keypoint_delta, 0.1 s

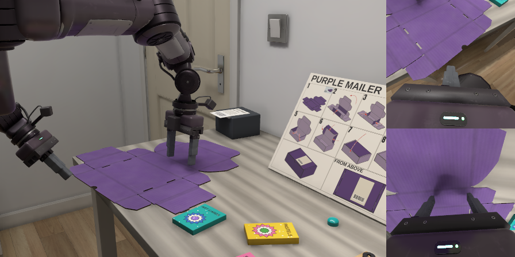R -42 397 1029, -11 99 -10, 66 0 -75, 80. L -334 407 947, 67 74 -6, -8 0 -100, 0. Base. Camera 1269, -1 30 96, 100 2 0

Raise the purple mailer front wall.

R500518500501500500501499500 L503518497502500504500500513 B500500500
